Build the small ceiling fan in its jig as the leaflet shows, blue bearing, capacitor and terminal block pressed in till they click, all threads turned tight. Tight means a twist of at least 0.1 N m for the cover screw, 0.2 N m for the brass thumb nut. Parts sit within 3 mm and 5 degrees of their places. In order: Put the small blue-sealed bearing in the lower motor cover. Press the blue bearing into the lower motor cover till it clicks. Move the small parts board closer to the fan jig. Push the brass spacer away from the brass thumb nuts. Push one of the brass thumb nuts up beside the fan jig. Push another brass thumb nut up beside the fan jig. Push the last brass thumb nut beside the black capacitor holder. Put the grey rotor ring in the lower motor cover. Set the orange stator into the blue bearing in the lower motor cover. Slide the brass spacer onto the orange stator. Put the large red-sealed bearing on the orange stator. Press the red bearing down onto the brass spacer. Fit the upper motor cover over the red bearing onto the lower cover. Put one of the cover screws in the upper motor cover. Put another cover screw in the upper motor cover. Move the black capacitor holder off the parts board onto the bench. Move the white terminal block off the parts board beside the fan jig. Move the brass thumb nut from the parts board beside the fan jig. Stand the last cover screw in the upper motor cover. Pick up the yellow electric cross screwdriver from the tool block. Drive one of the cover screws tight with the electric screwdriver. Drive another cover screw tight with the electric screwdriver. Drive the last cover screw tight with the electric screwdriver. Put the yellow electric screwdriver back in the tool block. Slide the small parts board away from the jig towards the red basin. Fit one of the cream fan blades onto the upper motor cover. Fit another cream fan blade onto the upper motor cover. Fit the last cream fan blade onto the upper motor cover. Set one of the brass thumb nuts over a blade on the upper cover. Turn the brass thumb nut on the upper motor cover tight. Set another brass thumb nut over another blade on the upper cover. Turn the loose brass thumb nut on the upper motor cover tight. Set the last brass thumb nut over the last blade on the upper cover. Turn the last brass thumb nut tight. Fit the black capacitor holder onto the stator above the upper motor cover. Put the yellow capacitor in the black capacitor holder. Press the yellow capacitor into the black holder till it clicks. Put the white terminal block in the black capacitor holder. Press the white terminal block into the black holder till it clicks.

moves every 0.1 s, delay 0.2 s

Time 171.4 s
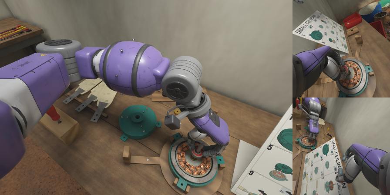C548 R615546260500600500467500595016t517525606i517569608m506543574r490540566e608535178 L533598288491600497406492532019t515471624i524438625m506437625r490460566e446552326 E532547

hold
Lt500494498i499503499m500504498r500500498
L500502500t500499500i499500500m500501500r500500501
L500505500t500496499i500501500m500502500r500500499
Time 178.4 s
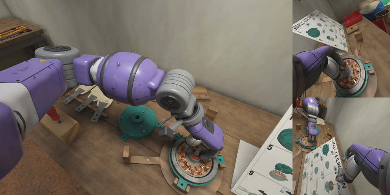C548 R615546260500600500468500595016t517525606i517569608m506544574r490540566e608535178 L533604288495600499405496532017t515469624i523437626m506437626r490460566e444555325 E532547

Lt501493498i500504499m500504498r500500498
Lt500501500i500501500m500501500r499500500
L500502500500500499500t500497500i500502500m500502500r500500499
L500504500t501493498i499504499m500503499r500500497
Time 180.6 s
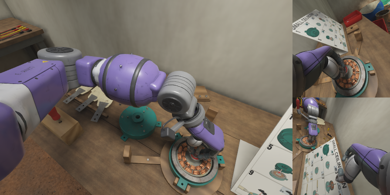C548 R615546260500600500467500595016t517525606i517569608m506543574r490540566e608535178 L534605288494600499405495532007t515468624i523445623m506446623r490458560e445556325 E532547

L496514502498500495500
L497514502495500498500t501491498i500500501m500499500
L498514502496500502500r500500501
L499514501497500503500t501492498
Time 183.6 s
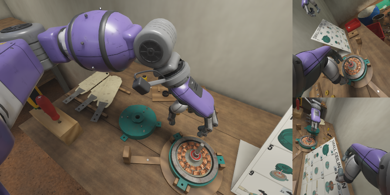C548 R615546260500600500467500595016t517525606i517569608m506544574r490540566e608535178 L521584298497600499407497536059t515490624i524416625m506416625r490460566e429544324 E532547

L464525531500504499500
L466524530500504499500e475497485
L465524531501504500500e479495487
L467523528501504500500
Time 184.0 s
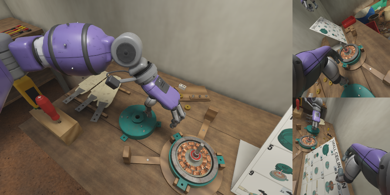C548 R615546260500600500467500595016t517525606i517569608m506543574r490540566e608535178 L507594312499600499409500541060t515490624i524416625m506416625r490460566e413545317 E532547

L469522526500504499500
L476516521500503499500
L484511515500502500500
L493506507
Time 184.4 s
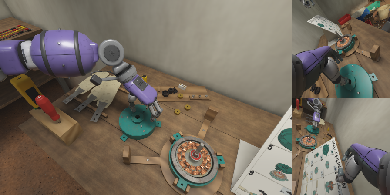C548 R615546260500600500467500595016t517525606i517569608m506544574r490540566e608535178 L493603324500600500411500546060t515490624i524416625m506416625r490460566e405544312 E532547

hold
L500500500
hold
hold
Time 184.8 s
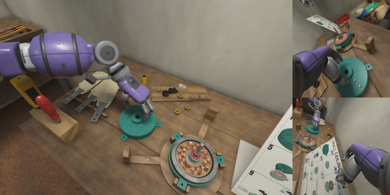C548 R615546260500600500468500595016t517525606i517569608m506544574r490540566e608535178 L489606328500600499412501548060t515490624i524416625m506416625r490460566e404544311 E532547

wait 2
L500507500501501500500
L500514500
L500518500
L500516500
L501513500
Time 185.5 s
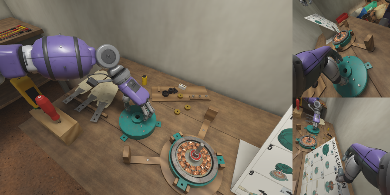C548 R615546260500600500467500595016t517525606i517569608m506544574r490540566e608535178 L489610328500600500413500549060t515490624i524416625m506416625r490460566e405545311 E532547

L500509500
L500505500
hold
hold
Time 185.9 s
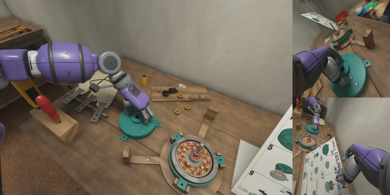C548 R615546260500600500467500595016t517525606i517569608m506544574r490540566e608535178 L489615328500600500413500549060t515490624i524416625m506416625r490460566e406547312 E532547

Lt500496500i500503500m500503500
Lt500491500i500509500m500508500
Lt500487500i500512500m500512500
Lt500489500i500512500m500512500
Lt500498500i500511500m500511500
Lt501489498i499505499m500503499r500499499
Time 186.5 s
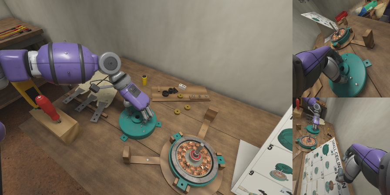C548 R615546260500600500467500595016t517525606i517569608m506544574r490540566e608535178 L489615328500600500413500548045t515483625i524424625m506423625r490460566e406547312 E532547

Lt502475493i498509497m500507496r500500497
Lt503462488i498513496m500511495
Lt503465489i498515496m500513495r500500497
Lt503465488i498519495m500517494r500500497
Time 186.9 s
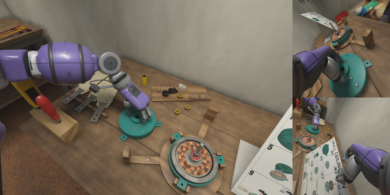C548 R615546260500600500467500595016t517525606i517569608m506544574r490540566e608535178 L489615328500600500413500549039t515482624i524427625m506428625r490460565e406547312 E532547

hold
Lr500500497
hold
L500499500r500499497
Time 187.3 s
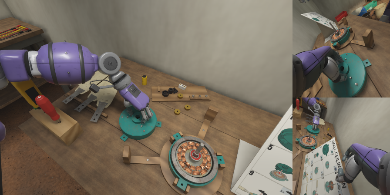C548 R615546260500600500467500595016t517525606i517569608m506544574r490540566e608535178 L489615328500600500413500548038t515479624i524427625m506427625r490460561e406547312 E532547

L500495500
L500490500
L500480500r500499499
L501471499
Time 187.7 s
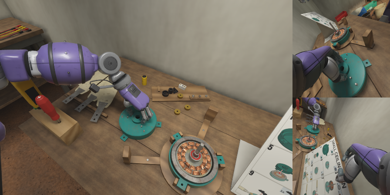C548 R615546260500600500467500595016t517525606i517569608m506544574r490540566e608535178 L489615328500600500413500549038t515479624i524427625m506427625r490459558e406547312 E532547

L506461494
L513457489r500499499
L522462480500499500500
L529468474e512494510
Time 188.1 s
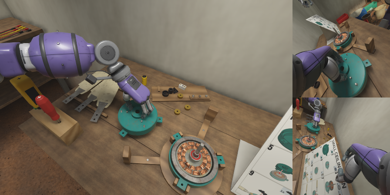C548 R615546260500600500467500595016t517525606i517569608m506543574r490540566e608535178 L490603327500600500413500548038t515479624i524427625m506427625r490458557e404544311 E532547

L533472470
L534473470500499500500
L534475469
L534474469500499499500
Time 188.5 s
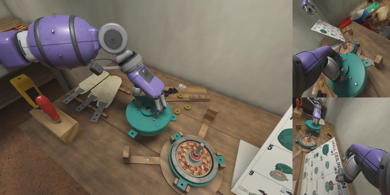C548 R615546260500600500467500595016t517525606i517569608m506543574r490540566e608535178 L500590317500600501412500548038t515479624i524427625m506427625r490457556e409542315 E532547

L535473469500499499500e534495517
L534473470e537492517
L535474469500499500500e540490517
L534477469499498500500e543491514
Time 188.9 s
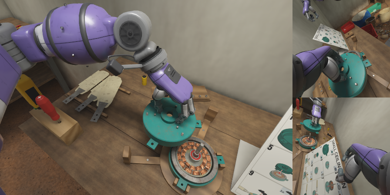C548 R615546260500600500467500595016t517525606i517569608m506544574r490540566e608535178 L514579304500600501411500546038t515479624i524427625m506427625r490457556e421541322 E532547

L530490473e539495509
L525505477e531502506
L515516486
L506516495500500499500
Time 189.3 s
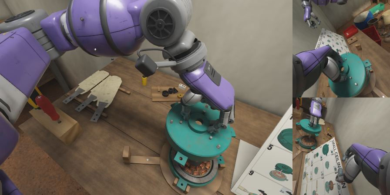C548 R615546260500600500467500595016t517525606i517569608m506544574r490540566e608535178 L528571291500600501411500545038t515479624i524427625m506427625r490457556e439538327 E532547

L501510499
hold
L500500500
hold
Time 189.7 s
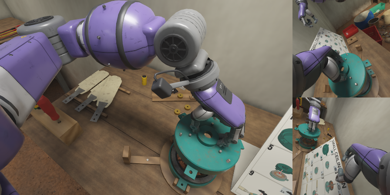C548 R615546260500600500467500595016t517525606i517569608m506543574r490540566e608535178 L532577287501600501411500545038t515479624i524427625m506427625r490457556e444541327 E532547

hold
hold
hold
L500505501500499500500
L501511501499498501500
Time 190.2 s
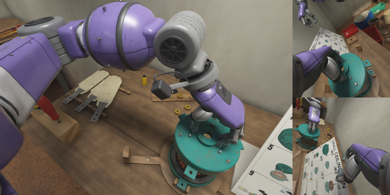C548 R615546260500600500467500595016t517525606i517569608m506544574r490540566e608535178 L532577287501600501411501545038t515479624i524427625m506427625r490457556e443541327 E532547

L500518501
L500522500
L500526500
L500526500
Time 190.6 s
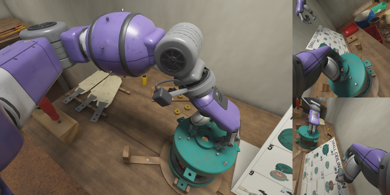C548 R615546260500600500467500595016t517525606i517569608m506544574r490540566e608535178 L532583288500600500410500543038t515479624i524427625m506427625r490457556e443543327 E532547

L500526500
L500526500
L500523500e498509497
L500519500e499506498
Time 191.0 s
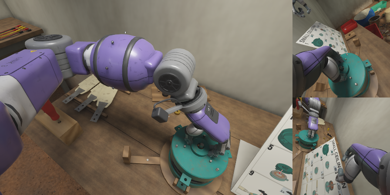C548 R615546260500600500467500595016t517525606i517569608m506544574r490540566e608535178 L532594288500600500410500543038t515479624i524427625m506427625r490457556e442549326 E532547

L500512500
L500508499
L500505500
L500505500
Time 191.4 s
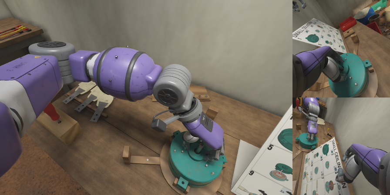C548 R615546260500600500467500595016t517525606i517569608m506544574r490540566e608535178 L532602288500600500410500543038t515479624i524427625m506427625r490457556e442553325 E532547

L500505500
L500505500
hold
hold
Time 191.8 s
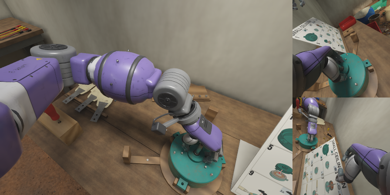C548 R615546260500600500467500595016t517525606i517569608m506543574r490540566e608535178 L532604288500600500410500543038t515479624i524427625m506427625r490457556e442554325 E532547

Lt504466488
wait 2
L499500500
L499498500500499500500
L500498501500498500500
L500498501500497500500
L499499501500499500500
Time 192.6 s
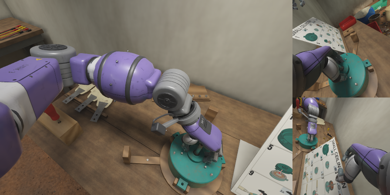C548 R615546260500600500467500595016t517525606i517569608m506544574r490540566e608535178 L532604288500600500409500542038t516479624i524427625m506427625r490457556e441554325 E532547

L499499500500502500500
L499499500500504500500
L500499499500504500500
L500499499500501500500
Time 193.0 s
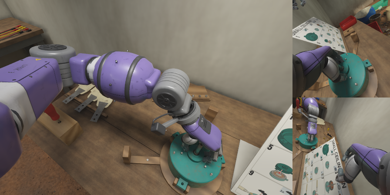C548 R615546260500600500467500595016t517525606i517569608m506544574r490540566e608535178 L532604288500600500410500543038t516479624i524427625m507427625r490457556e441554325 E532547

L500499499500498500500
L501499499500496500500
L501499500500496500500
L501498500500499500500
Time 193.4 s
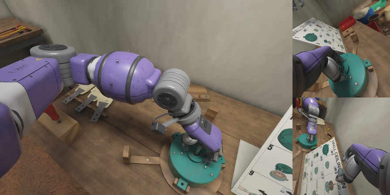C548 R615546260500600500467500595016t517525606i517569608m506544574r490540566e608535178 L532604288500600500410500543038t516479624i524427625m506427625r490457556e441554325 E532547

L500498501500502500500
L501499500500504500500
L500499501500504500500
L500499501500501500500
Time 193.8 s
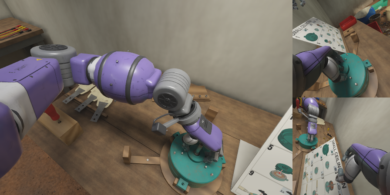C548 R615546260500600500467500595016t517525606i517569608m506544574r490540566e608535178 L532604288500600500410500543038t516479624i524427625m507427625r490457556e442555325 E532547

L499499501500498500500
L499500499
L500501499500499500500
L500501499
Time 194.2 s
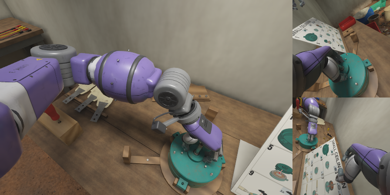C548 R615546260500600500467500595016t517525606i517569608m506544574r490540566e608535178 L532604288500600500410500544038t516479624i524427625m507427625r490457556e442554325 E532547

L500501500
L500502500
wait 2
L500500500
L499498500500499500500
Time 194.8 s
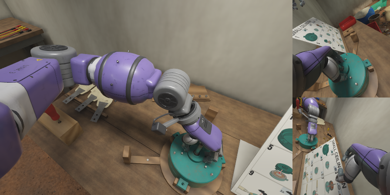C548 R615546260500600500467500595016t517525606i517569608m506543574r490540566e608535178 L532604288500600500410500543038t516479624i524427625m507427625r490457556e442555325 E532547

L499498501500497500500
L499498501500496500500
L500499501500499500500
L499499500501503500500
L499499499501505500500
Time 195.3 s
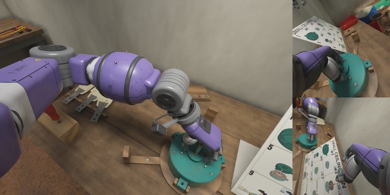C548 R615546260500600500468500595016t517525606i517569608m506544574r490540566e608535178 L532604288500600499408500540038t515479624i524427625m507427625r490457556e441555325 E532547

L500499499500505500500e502496501
L500499499500501500500e501496501
L500499499500497500500
L501499499500495500500
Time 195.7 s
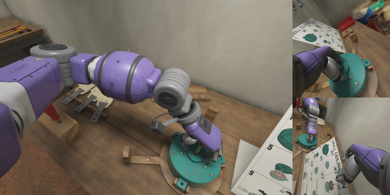C548 R615546260500600500467500595016t517525606i517569608m506544574r490540566e608535178 L532604288500600500411500546038t517479624i524427625m506427625r490457556e441554325 E532547

L501499499500495500500
L501499500500499500500
L501499500500503500500
L501499501500505500500
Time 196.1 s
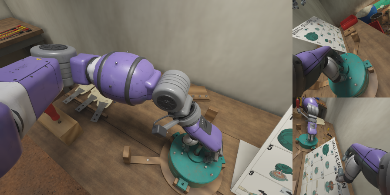C548 R615546260500600500467500595016t517525606i517569608m506544574r490540566e608535177 L532604288500600500408500540038t515479624i524427625m507427625r490457556e442554325 E532547

L501499501500505500500
L500499501500501499500
L499499501500497499500
L499499500500497500500
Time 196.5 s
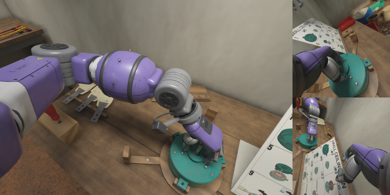C548 R615546260500600500467500595016t517525606i517569608m506544574r490540566e608535178 L533604288500600500411500546038t517480624i524427625m506427625r490457556e442554325 E532547

L499500499
L500501499
L500502500
hold
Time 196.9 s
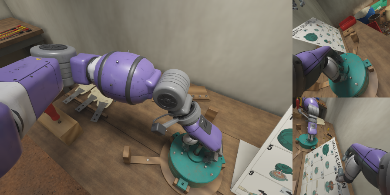C548 R615546260500600500467500595016t517525606i517569608m506543574r490540566e608535178 L532604288500600500410500543038t516480624i524427625m506427625r490457556e441554325 E532547

hold
L500500500
L499499500
L499498501500497500500
L499498502500495500500
L499499501500498500500
L499499500500503500500
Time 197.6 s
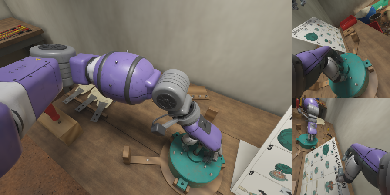C548 R615546260500600500467500595016t517525606i517569608m506544574r490540566e608535178 L532604288500600500409500541038t515479624i524427625m507427625r490457556e441554325 E532547

L499499499500507500500
L499499499500507500500
L500499498500502500500
L500499498500496500500
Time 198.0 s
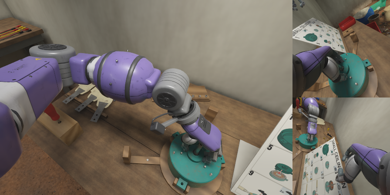C548 R615546260500600500467500595016t517525606i517569608m506543574r490540566e608535177 L532604288500600500411500545038t516479624i524427625m506427625r490457556e441554325 E532547

L501499498500493500500
L502499499500494500500e501498501
L502499500500499500500
L502498501500504500500
